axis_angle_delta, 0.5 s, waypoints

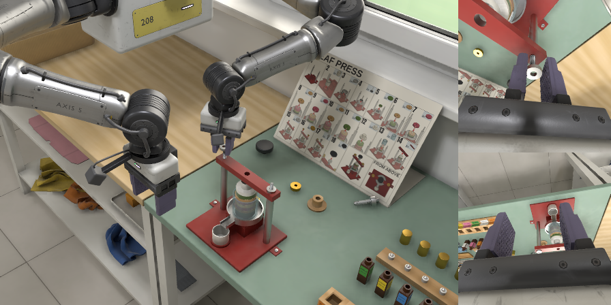R 471 -341 327, 0 0 -100, -100 0 0, 60. L 352 -58 225, 0 0 -100, -87 -50 0, 20. Base. Camera 1067 -728 994, -56 54 -63, 68 73 2

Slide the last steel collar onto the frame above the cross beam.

right position: 0.0 0.0 0.0; rotation: 0.35 -0.92 -0.20 0.3
left position: 0.1 0.1 -1.0; gripper: 0.0
base: -0.1 0.0 0.0
